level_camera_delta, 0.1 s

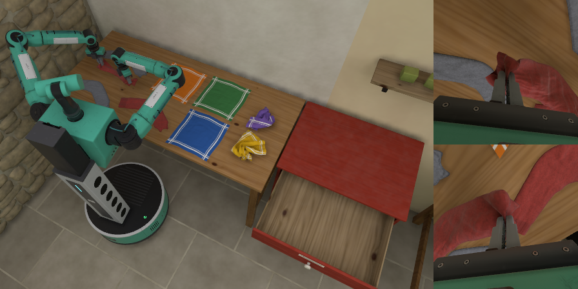R -594 1449 1354, 0 100 0, 49 0 -87, 3. L -800 1448 1513, 0 100 0, 99 0 -11, 4. Base. Camera 2385, -3 85 52, 100 4 0

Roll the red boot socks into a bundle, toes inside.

R529499478499500500497 L528500478500500500497 B500500500
